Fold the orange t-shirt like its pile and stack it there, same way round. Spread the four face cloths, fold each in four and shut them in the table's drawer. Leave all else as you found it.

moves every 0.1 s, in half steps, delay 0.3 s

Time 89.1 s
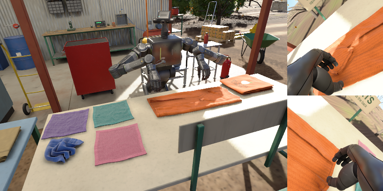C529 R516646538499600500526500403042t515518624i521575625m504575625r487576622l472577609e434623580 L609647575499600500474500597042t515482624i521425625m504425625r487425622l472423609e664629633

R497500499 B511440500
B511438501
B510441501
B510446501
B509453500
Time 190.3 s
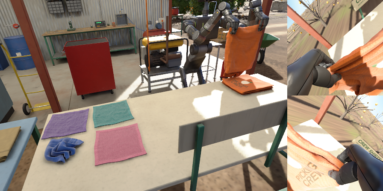C529 R678568611504599490535490407002t518534625i521552626m504550625r489546620l472588610e626583665 L737568626502599490486510598001t517463625i522445627m501448626r488455620l472451609e756583699

hold
hold
hold
hold
hold
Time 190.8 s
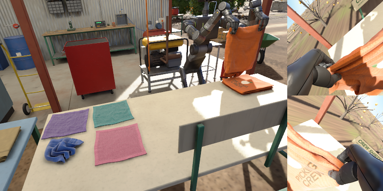C529 R678568611504599490535490407002t518534625i521552626m504550625r489546620l472588610e626583665 L737568626502599490486510598001t517463625i522445627m501448626r488455620l472451609e756583699

B506500500
B517501500
B530501501
B540502501
B547502501
B550502501
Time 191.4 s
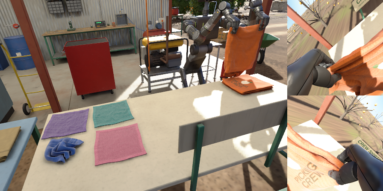C529 R679567607504599490535489407002t518534625i521552626m504550625r489546620l472588610e628583659 L739567622502599489486511598001t517463625i522445627m501448626r488455620l472451609e757583693

L501498502 B550502501
B546502501
B540502501
B529501501
B518500500
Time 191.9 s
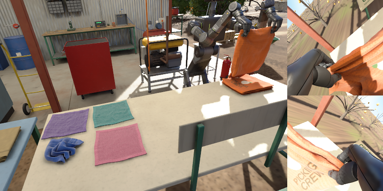C529 R687569582504599491535490407002t518534625i521552626m504550625r489546620l472588610e634583639 L747569597502600490485510598001t517463625i522445627m501448626r488455620l472451609e764583673

hold
hold
hold
hold
hold
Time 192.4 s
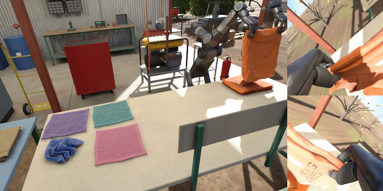C529 R691568572504599490535490407002t518534625i521552626m504550625r489546620l472588610e638583626 L750568587502599490485510598001t517463625i522445627m501448626r488455620l472451609e768583660

hold
hold
hold
R497494506
hold
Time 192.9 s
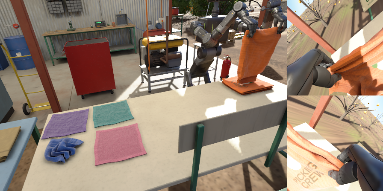C529 R691568572504599490535490407002t518534625i521552626m504550625r489546620l472588610e638583626 L750568588502600490485510598001t517463625i522445627m501448626r488455620l472451609e767583661

hold
hold
hold
R499498503
hold
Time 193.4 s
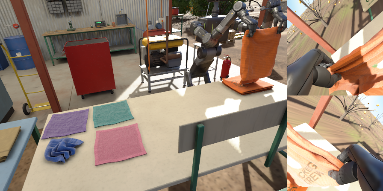C529 R690568573504599490535489407002t518534625i521552626m504550625r489546620l472588610e638583626 L750568588502599490485510598001t517463625i522445627m501448626r488455620l472451609e768583661

hold
hold
R498494501 L498494501
R499480494497500499500e493480495 L499480494497500499500e506480499
R499464487495500499500e486462492 L497464488495500499500e513464499
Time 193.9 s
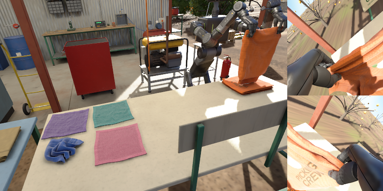C529 R690568573504599490535489407002t518534625i521552626m504550625r489546620l472588610e638583626 L750568588502599490485510598001t517463625i522445627m501448626r488455620l472451609e768583661

R499454482492500498500e481452490 L499454482493500500500e516452500
R500454484494500497500e483452494 L497454483493500500500e513452499
R499468491e488468495 L498470489e505470501
L499486498497500499500e503488501
R498496501498500501500
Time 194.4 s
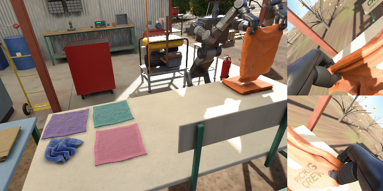C529 R690561569505599486535485407002t518534625i521553626m504550625r489546620l472588610e634575625 L749561584502599486485514598001t517463625i522445627m501448626r488455620l472451609e770575660

hold
R499498503
L499496503
hold
hold
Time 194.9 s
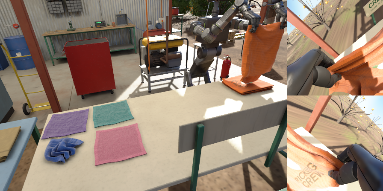C529 R691559568505599485535485408002t518534625i521553626m504550625r489546620l472588610e634573624 L749559583503599485485515598001t517463625i522445627m501448626r488455620l472451609e771573661

hold
hold
hold
hold
hold
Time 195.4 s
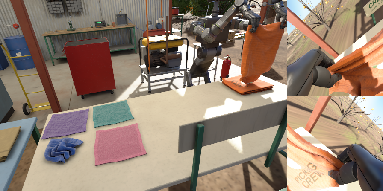C529 R691559568505599485535484408002t517534625i521553626m504550625r489546620l472588610e634573624 L749559583503599485485515598001t517463625i522445627m501448626r488455620l472451609e770573660

hold
hold
hold
hold
hold
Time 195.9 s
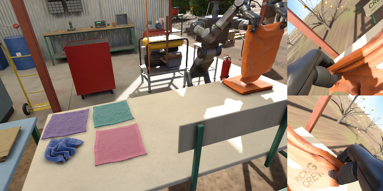C529 R691559568505599485535485408002t517534625i521553626m504550625r489546620l472588610e634573624 L749559583503599485485515598001t517463625i522445627m501448626r488455620l472451609e770573660

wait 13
R501484490497500499500e499482498 L501484490497500499500
R506472478496500498500e495462499 L506472478496500500500e501468497
R506464471496500498500e492450498 L506464471496500500500e503454501
R506464471495500499500e497450499 L509462472495500499500
R506464471495500499500 L509462472495500499500
R508464474495500499500 L507464473495500499500
R505476485496500498500 L503478485
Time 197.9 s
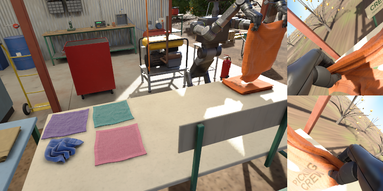C529 R692555564506599484535483408002t517534625i521553626m504550625r489546620l472588610e633567624 L750555579503599483485517597001t517463625i522445627m501448626r488455620l472451609e771568660

R499488498 L500490500
R497496506 L498496508498500501500
R496498509 L499498510
R496502514 L498502513
R496506516 L497506518
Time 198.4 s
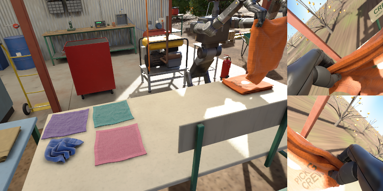C529 R693549559507598481534480408002t517534625i521553626m504550625r489546620l472588610e634560624 L752549574503598480486520597001t517463625i522445627m501448626r488455620l472451609e768562659

R495508519 L495508519
R496506521 L495506519
R496508521 L495506519
R494510522 L494510522
R491520528 L494522529502500499500
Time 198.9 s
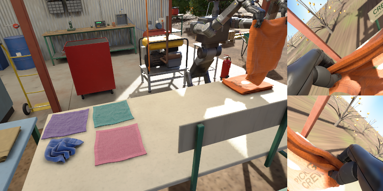C529 R692550561507598481534479408002t517534625i521553626m504550625r489546620l472588610e633563624 L751551577503598479486521597001t517463625i522445627m501448626r488455620l472451609e770564660

R491532537503500501500 L491534537503500501500
R490540543504500502500e475536501 L490542543504500500500
R488542544505500501500 L488542544505500501500
R488542544505500501500 L490540543
R490542543 L488540544505500501500
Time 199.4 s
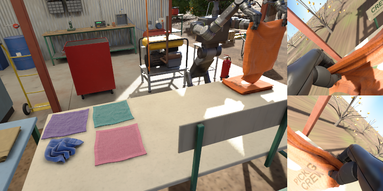C529 R691555567507598481534480408002t517534625i521553626m504550625r489546620l472588610e629569624 L749555582503598480486520597001t517463625i522445627m501448626r488455620l472451609e773570662

R490542543504500502500 L488542544
R490542543504500502500 L490542543504500500500
R490540543505500501500 L490540543504500500500e524526521
R490540543505500501500e472524507 L490540543505500501500e533516525
R490540543e460514507 L490540543e537510527
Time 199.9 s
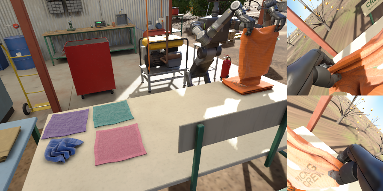C529 R688568579506599484535483408002t517534625i521553626m504550625r489546620l472588610e623580625 L746568594503599484485517598001t517463625i522445627m501448626r488455620l472451609e777583666

R488542544504500502500e454508508 L488544544505500501500e538510529
R488542544e457506509 L488540544e535506528
R488542544505500501500e457502509 L490542543504500500500e533504529
R490542543505500501500e459500510 L490542543505500501500e533502529
R490538538e464498509 L491540540505500501500e529500527
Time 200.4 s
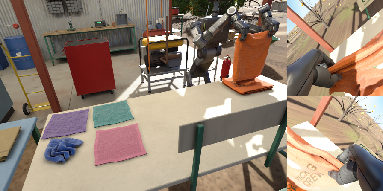C529 R685578589505599487535486407002t517534625i521552626m504550625r489546620l472588610e613584627 L744578604502599487485513598001t517463625i522445627m501448626r488455620l472451609e786586673

R494524526503500501500e476500507 L493524527e519500517
hold
R499498503
L500498500
hold
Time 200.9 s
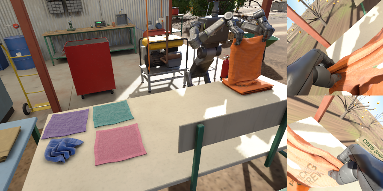C529 R683587597504599490535489407002t517534625i521552626m504550625r489546620l472588610e606585629 L742587612502599489485511598001t517463625i522445627m501448626r488455620l472451609e791586678

hold
hold
hold
hold
hold
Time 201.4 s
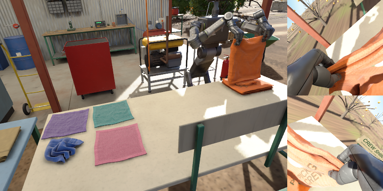C529 R683587597504599490535490407002t517534625i521552626m504550625r489546620l472588610e606584629 L742588612502599490485510598001t517463625i522445627m501448626r488455620l472451609e791586678

hold
hold
hold
hold
hold
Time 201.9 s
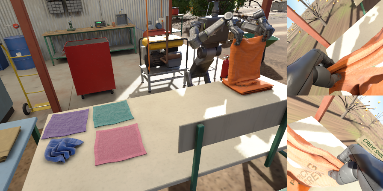C529 R683587597504599490535490407002t517534625i521552626m504550625r489546620l472588610e606584629 L742587612502599490485510598001t517463625i522445627m501448626r488455620l472451609e791586678

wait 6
R496512516 L496512516
R492526530 L494526529
R490536538 L491536540
R491534540 L491534540
R490534538 L490534538
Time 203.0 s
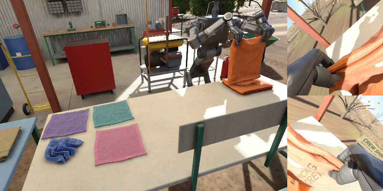C529 R683589599504599490535490407002t517534625i521552626m504550625r489546620l472588610e606585629 L741589614502599490485510598001t517463625i522445627m501448626r488455620l472451609e792587678

R490534538 L491534537
R491536537 L491536537
R491534537 L491534537
R491536537 L490534538
R490536538 L490534538
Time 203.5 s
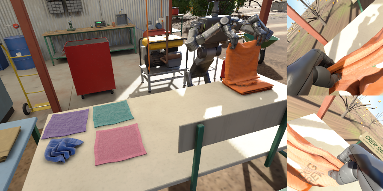C529 R680599609504599490535489407002t517534625i521552626m504550625r489546620l472588610e601592633 L739599624502599489485511598001t517463625i522445627m501448626r488455620l472451609e794594685

R490534538 L491536537
R490532536 L490534536
R493520525 L493520525
R497508511
hold
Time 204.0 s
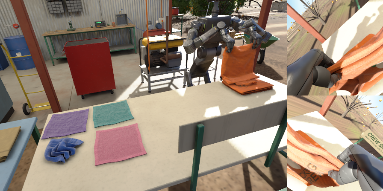C529 R678607617504599490535489407002t517534625i521552626m504550625r489546620l472588610e598597636 L737608632502599489485511598001t517463625i522445627m501448626r488455620l472451609e796599689

R500498500
hold
hold
hold
hold
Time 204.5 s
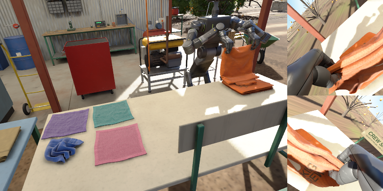C529 R678610618504599490535490407002t517534625i521552626m504550625r489546620l472588610e597599637 L736609634502599490485511598001t517463625i522445627m501448626r488455620l472451609e796601691

R503504489 L503504489
R507510475503500501500 L507510475503500501500
R508516465 L509516467
R508516465503500501500 L510516464504500500500
R509516460503500501500 L511518459504500500500
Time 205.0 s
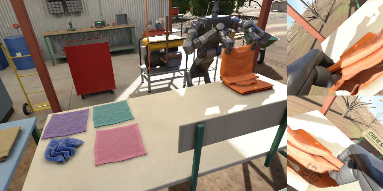C529 R678610617504599490535490407002t517534625i521552626m504550625r489546620l472588610e597599637 L736610632502599490485511598001t517463625i522445627m501448626r488455620l472451609e796601691

R512518454505500501500e506496494 L512518454505500501500
R512520449506500503500 L512518449505500501500e496496489
R511518447506500503500 L512518449505500501500
R512518449505500501500 L514518448505500501500
R512520449505500501500 L512520449505500501500
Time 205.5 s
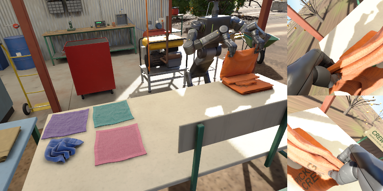C529 R681616605502600495535495406002t517534625i521552626m504550625r489546620l472588610e598599636 L740616621501600495485505599001t517463625i522445627m501448626r488455620l472451609e794601689

R511524452505500501500 L511524452505500501500
R511526455505500501500 L511526455507500500500
R512528456505500501500 L512528456507500500500
R511530455506500503500 L512530454507500500500
R511530455506500503500 L512530454505500501500
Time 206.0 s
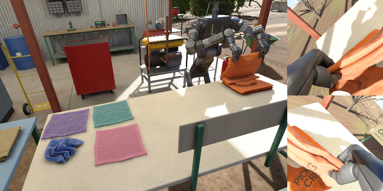C529 R684622593500600501535501406002t518534625i521552626m504550625r489546620l472588610e603599635 L743622608500600501485499599001t517463625i522446627m501448626r488455620l472451609e791601685

R511530455506500503500 L512530456505500501500
R512530456505500501500 L512530456507500500500
R511528459505500501500 L509528460506500499500
R506518474 L506518474
L502504492500498500500
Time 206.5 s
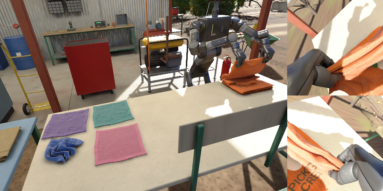C529 R687630581497600507535507407002t518534625i521552626m504550625r489546620l472588610e610600633 L746630596499600507486493599001t517463625i522446627m501448626r488455620l472451609e786602680

L501496502
hold
hold
R500500500 L500500500
R500512500e511526503 L500512500e490526499
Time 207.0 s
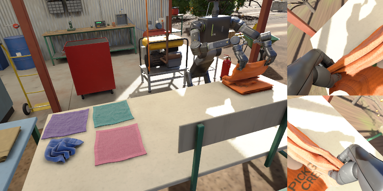C529 R688632578497600508535509407002t518534625i521552626m504550625r489546620l472588610e612600632 L747632593499600509485491598001t517463625i522445627m501449626r488455620l472451609e784602678

R501530502e518560508 L498530501e481558499
R499548503e523584512 L498548504e477582500
R499552503e523588512 L499552503e477584500
R499552503e522584510 L499552503e477580500
R499544503e523578508 L501544502e477576497
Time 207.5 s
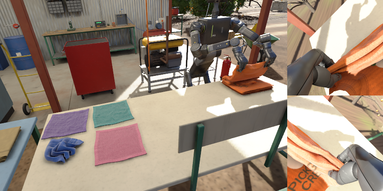C529 R688637578497600508535509407002t518534625i521552626m504550625r489546620l472588610e614605633 L747637593499600509485491598001t517463625i522445627m501449626r488455620l472451609e782607679

R499528503e523566503 L501528502e479566491
R499508503e521542504 L501508502e483542494
Le488516495
hold
hold
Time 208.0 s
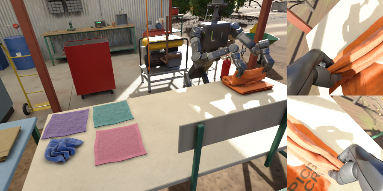C529 R688648578497600508535509407002t518534625i521552626m504550625r489546620l472588610e619626636 L747648593499600509485491598001t517463625i522445627m501449626r488455620l472451609e777626678

L499500503
R500498500
hold
hold
hold
hold
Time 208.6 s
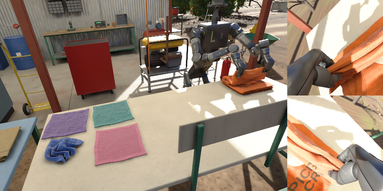C529 R688647578497600508535509407002t518534625i521552626m504550625r489546620l472588610e620628636 L747647593499600509485491598001t517463625i522445627m501449626r488455620l472451609e776628678

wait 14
R502510487504500502500 L502510487504500500500
R507522473509500504500 L506522474510500501500
R510532462512500505500 L509532463513502502500
R510532462511500503500 L510530462511500503500
R509530463509500504500 L507532464510500501500
R508528465509500504500 L508528465510500501500
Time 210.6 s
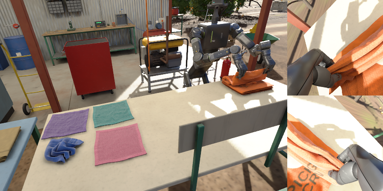C529 R689651573495599513535514407002t518534625i521552626m504550625r489546620l472588610e624626635 L748651589498599514485486598001t517463625i522445627m501449626r488455620l472451609e773627675

R508526465509500504500 L509528467510500501500
R511526466509500504500 L510524464510500501500
R510524464509500504500 L510524464510500501500
R508524465509500504500 L508522465510500501500
R508522465508500502500 L508524465509500499500
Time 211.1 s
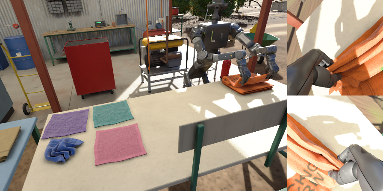C529 R692659564492597522534524409002t518534625i521552626m504550625r489546620l472588610e634620632 L750659580496597523486476596001t517463625i522445627m501449626r488455620l472451609e766621667

R507522468506500503500 L507522468507500500500
R504514479 L505514481504500500500
hold
hold
hold
